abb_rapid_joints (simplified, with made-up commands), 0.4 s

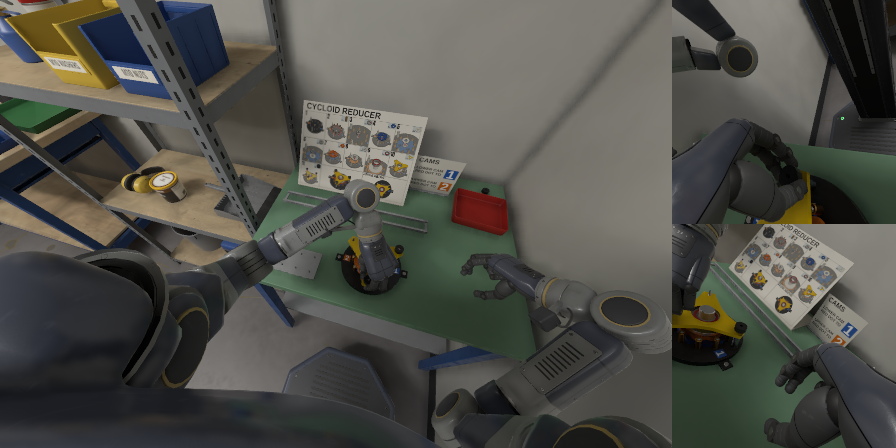R joints 27 9 10 118 47 -107 -40, 391 -242 126, 4 26 -97, 86 48 16, 36, tips 15 21 124, 23 73 125, 6 72 125, -10 40 66, -22 39 59. L joints 15 41 -58 86 74 -105 -81, 351 -3 74, 1 0 -100, 76 65 1, 12, tips 26 -32 124, 26 -61 126, 5 -56 124, -10 -40 58, -21 -40 53. Torso joints 631. Base. Head 16 54. Camera 106 18 642, 56 16 -81, 28 -96 0
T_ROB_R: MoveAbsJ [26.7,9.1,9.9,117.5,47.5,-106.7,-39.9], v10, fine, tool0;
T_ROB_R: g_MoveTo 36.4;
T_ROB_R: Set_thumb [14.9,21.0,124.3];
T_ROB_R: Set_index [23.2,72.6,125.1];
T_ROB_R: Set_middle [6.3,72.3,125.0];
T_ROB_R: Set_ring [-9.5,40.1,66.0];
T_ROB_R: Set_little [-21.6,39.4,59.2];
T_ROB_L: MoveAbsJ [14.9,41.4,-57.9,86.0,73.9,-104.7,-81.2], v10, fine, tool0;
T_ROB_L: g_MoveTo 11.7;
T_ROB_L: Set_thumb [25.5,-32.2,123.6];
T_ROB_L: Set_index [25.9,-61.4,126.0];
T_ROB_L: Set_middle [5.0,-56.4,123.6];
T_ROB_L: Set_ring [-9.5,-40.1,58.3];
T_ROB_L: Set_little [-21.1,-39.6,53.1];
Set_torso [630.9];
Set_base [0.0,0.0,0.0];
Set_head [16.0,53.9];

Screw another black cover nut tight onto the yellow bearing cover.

T_ROB_R: g_MoveTo 36.3;
T_ROB_R: Set_thumb [14.2,20.7,123.9];
T_ROB_R: Set_middle [6.3,72.7,124.7];
T_ROB_R: Set_ring [-9.5,40.0,65.4];
T_ROB_R: Set_little [-21.4,39.5,59.3];
T_ROB_L: MoveAbsJ [15.0,41.3,-58.0,86.0,74.0,-105.1,-81.5], v10, fine, tool0;
T_ROB_L: g_MoveTo 0.0;
T_ROB_L: Set_thumb [18.3,-54.0,115.8];
T_ROB_L: Set_index [21.1,-46.9,121.0];
T_ROB_L: Set_middle [5.3,-50.2,120.9];
T_ROB_L: Set_ring [-9.9,-41.6,57.4];
T_ROB_L: Set_little [-21.1,-40.6,51.1];
Set_base [-0.1,0.1,0.0];
